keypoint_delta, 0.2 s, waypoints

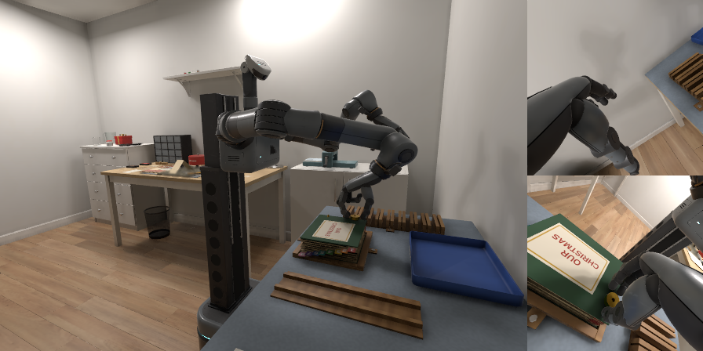R 265 275 773, -1 100 1, -89 -1 46, 30, tips 17 23 123, 26 70 124, 6 70 125, -13 40 67. L 504 116 1098, 0 100 0, -89 0 46, 96, tips 17 13 122, 29 -106 123, 6 -107 125, -18 -107 121. Base. Camera 348, -1 19 98, 100 3 0

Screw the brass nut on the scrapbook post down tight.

R500500500496501499504501494t500500500i500500500m500500500r500500500 L500500499 B500500500
